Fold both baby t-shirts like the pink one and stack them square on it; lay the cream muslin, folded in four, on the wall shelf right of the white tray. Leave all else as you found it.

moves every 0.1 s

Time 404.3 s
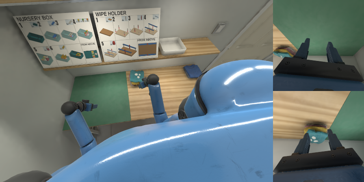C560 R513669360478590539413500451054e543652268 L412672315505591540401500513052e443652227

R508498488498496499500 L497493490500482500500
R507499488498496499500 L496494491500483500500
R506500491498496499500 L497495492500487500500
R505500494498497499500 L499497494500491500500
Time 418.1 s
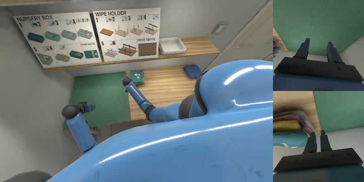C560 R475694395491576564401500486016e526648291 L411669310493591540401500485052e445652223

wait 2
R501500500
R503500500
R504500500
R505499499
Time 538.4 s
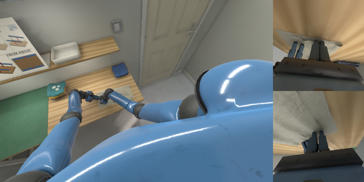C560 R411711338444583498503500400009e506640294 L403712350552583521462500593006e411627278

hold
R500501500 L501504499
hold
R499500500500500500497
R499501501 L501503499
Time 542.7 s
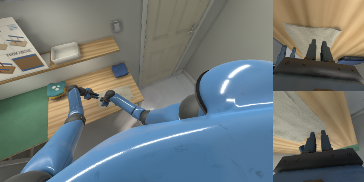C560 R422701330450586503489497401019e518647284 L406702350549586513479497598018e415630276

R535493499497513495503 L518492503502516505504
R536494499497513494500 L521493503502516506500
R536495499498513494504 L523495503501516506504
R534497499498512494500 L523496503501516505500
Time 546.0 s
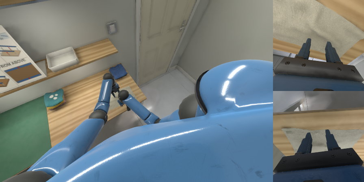C560 R470698330488598513422500437042e538652273 L451699353511599487578500563045e445632282

B525554450
B523550453
B521545458
B517537465
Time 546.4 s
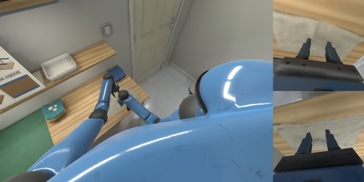C560 R470698330489598513422500437042e537652272 L451699353511599487578500563045e443632282

B512527475
B506515486
hold
hold
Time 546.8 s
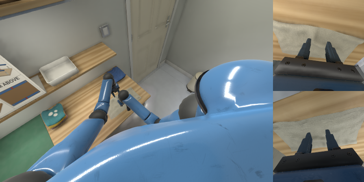C560 R471698330489598513422500437042e540652272 L452699353511598487578500563045e446632281

hold
hold
hold
hold
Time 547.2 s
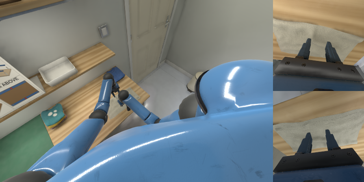C560 R470698330488598513422499437042e537652272 L451699353510599487578500563045e444632281

hold
hold
hold
R501503500 L501503500
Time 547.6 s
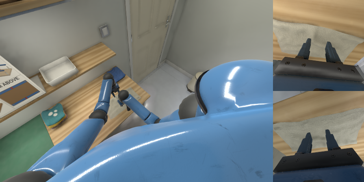C560 R470698330489598513422500437042e538652272 L451699353511599487578500563045e445632281

R500508501 L499507501
R499512501 L497510502
R499514501 L497512503
R500514501 L498514502
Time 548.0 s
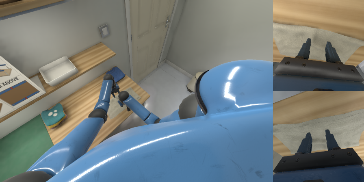C560 R470703330489598513422500437042e538652272 L450703354511599487578500563045e444631283

R501515500 L500514500
R501515500 L501514500500501500500
R500514500 L500514500
R500511500 L500511500500500500500
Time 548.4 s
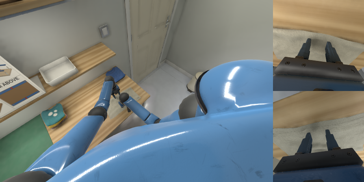C560 R470710331489598513422499437042e538652272 L450710354511598486578500562045e444629285

R500508499 L500508500
R500504499
L500500500
hold
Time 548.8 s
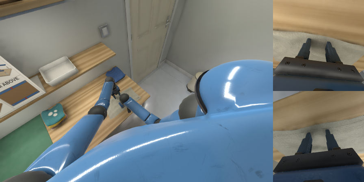C560 R470712330489598513422499437042e538652272 L450712354511598486578500563045e444628286

hold
hold
hold
R499500501 L499500500
hold
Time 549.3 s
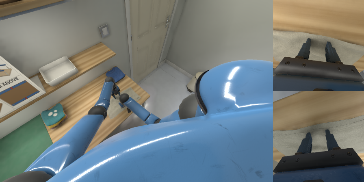C560 R470712331488598513422499437042e538652272 L450712354511598486578500563045e444628286

hold
hold
L500501500
R500501499 L500502500
R500503500 L500502500
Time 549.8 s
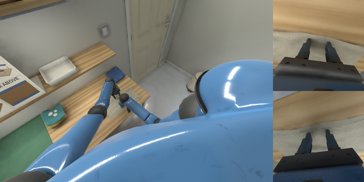C560 R470712331488598513422499437042e538652272 L450712354511598486578500563045e444627287

R500503500 L500503500
R500502500 L500503500
R500503500500500500503 L500503500
L500503500500500500497
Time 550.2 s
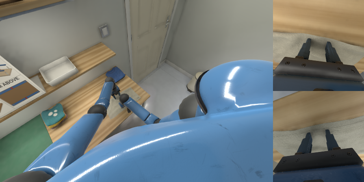C560 R469713331489598514422500437042e538652272 L450713354511599487578500563045e444627288

hold
hold
L500503500500500500508
hold
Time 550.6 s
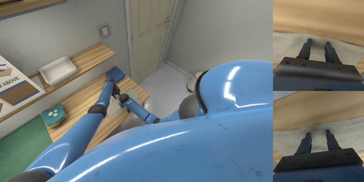C560 R469713331489598514422500437045e538652273 L450713355511599487578500563042e444627288

R501503500500500500497
L500503499
hold
R501503500499500500509
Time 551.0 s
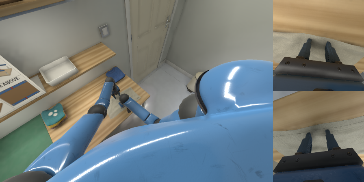C560 R469713331489598514422500437042e538652272 L450713355510599487578500563043e444627288

hold
hold
R500503500500500500492 L500503499499500500493
hold
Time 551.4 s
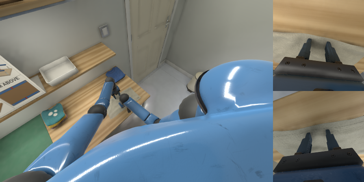C560 R469713331489598514422500437044e538652273 L450713355510599487578500563043e444626288

hold
L500503499500500500504
R500502500
hold
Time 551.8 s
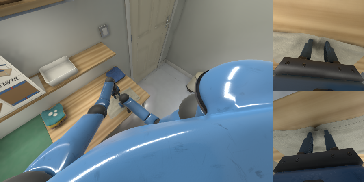C560 R469713331489598514422500437036e538652272 L450713355510599487578500563036e444627288

R500503500500500500496 L500503499499500500495
hold
L500503499500500499494
hold
